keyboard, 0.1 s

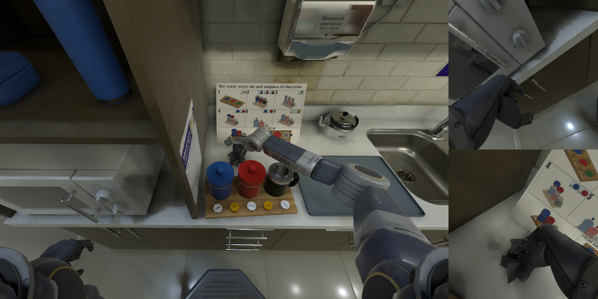R 56 631 513, -17 98 -7, -17 4 99, 0, tips 15 39 125, 22 50 126, 4 49 126, -13 47 122, -28 49 109. L -431 619 89, 1 100 0, 0 0 -100, 29, tips 15 -16 124, 15 -77 125, 6 -43 74, -10 -40 66, -22 -39 59. Base. Head 0 49. Camera 652, 0 75 66, 100 0 0

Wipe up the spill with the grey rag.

R> d8
